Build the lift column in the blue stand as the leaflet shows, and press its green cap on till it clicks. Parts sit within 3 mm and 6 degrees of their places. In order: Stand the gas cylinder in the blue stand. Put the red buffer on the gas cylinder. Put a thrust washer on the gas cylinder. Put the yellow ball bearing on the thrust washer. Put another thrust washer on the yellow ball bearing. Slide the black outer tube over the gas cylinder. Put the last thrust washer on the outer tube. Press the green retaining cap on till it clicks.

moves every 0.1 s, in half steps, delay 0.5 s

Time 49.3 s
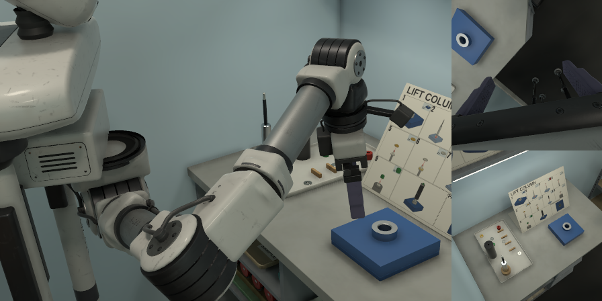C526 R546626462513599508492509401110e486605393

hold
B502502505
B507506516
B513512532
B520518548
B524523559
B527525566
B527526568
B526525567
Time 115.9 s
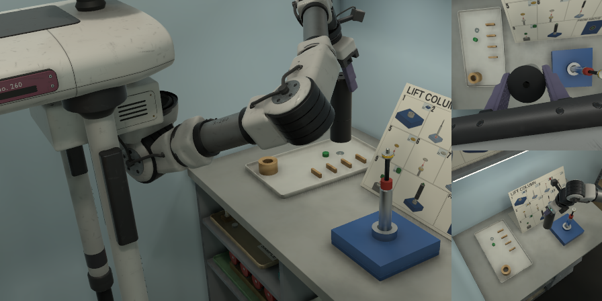C526 R561620572531593522559500419049e527594476

R523472415500512500500e457492462
R521482435500510500500e470498474
R519492456500506500500e484504485
R513498477
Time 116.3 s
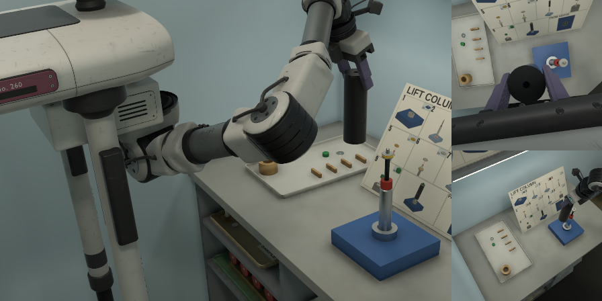C526 R565612551532593519552500415049e518595464

hold
hold
hold
R513498504
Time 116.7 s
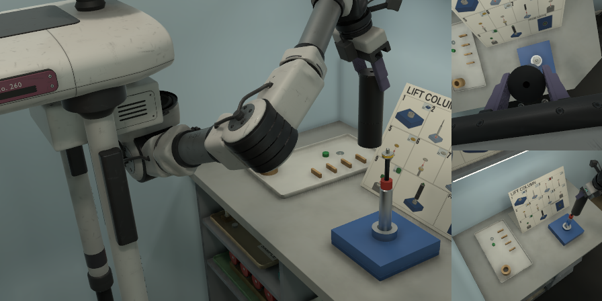C526 R570607535534593517545500411049e510595456

R527500506
R534504506
R530508505
R518512503
R508516500
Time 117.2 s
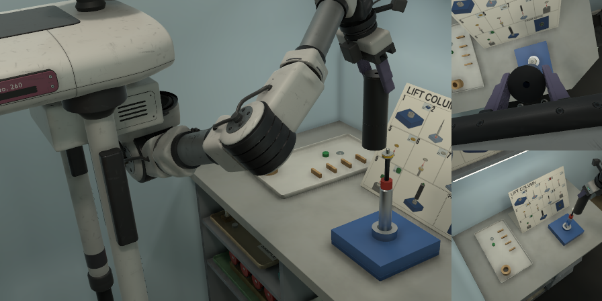C526 R571607533534593517545500411049e509595455

R502510501
hold
hold
R498498499
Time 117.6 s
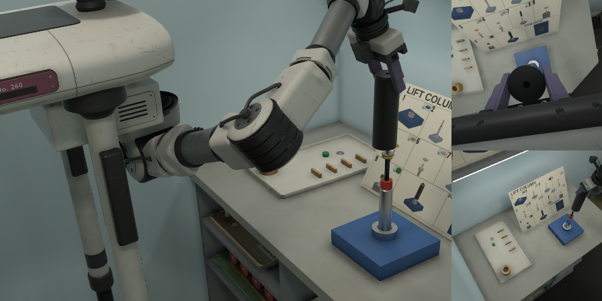C526 R577608534533593517545500411049e512595458

R498502499
R500506500
R500510500
R498510499
R498510499
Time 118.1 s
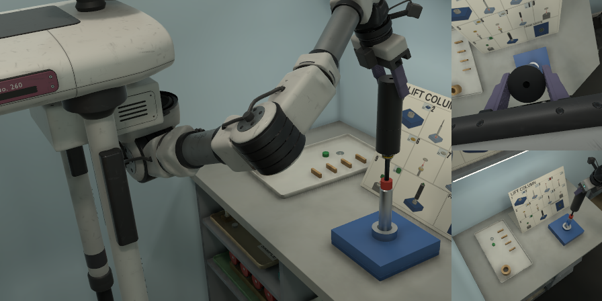C526 R579611534534593517545500411049e513597457

R500508500
R500508500
R498508499
R498504499
